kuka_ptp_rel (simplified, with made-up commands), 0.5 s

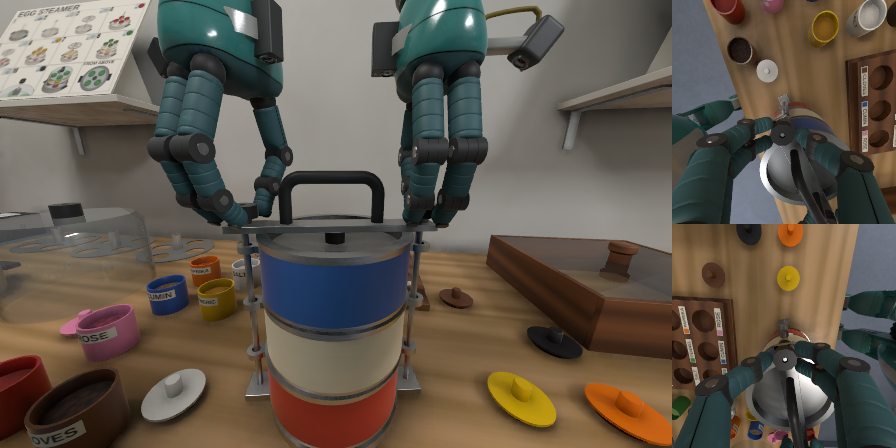R joints 101 41 -66 101 100 -97 -103, 407 -31 199, 0 -1 -100, -100 -9 0, 24, tips 0 -21 146, 12 20 147, -12 19 147. L joints 96 57 -63 115 -77 98 64, 377 119 200, -1 1 -100, 96 -28 -1, 23, tips 0 21 146, 12 -20 146, -12 -20 147. Torso joints 483. Base. Head 9 14. Camera 201 14 229, 96 14 -25, 15 -99 0

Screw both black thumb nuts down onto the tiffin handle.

R: PTP_REL {A1 -1.72, A2 -1.24, A3 2.84, A4 -0.41, A5 -1.36, A6 -2.76, A7 -52.44}
R: GRIP(25.8)
R: SET_thumb({thumb_x 0.0, thumb_y -0.6, thumb_z 0.4})
R: SET_index({index_x 0.0, index_y 0.2, index_z -1.0})
L: PTP_REL {A1 2.29, A2 1.56, A3 -2.99, A4 0.66, A5 0.85, A6 -2.41, A7 46.94}
L: GRIP(24.5)
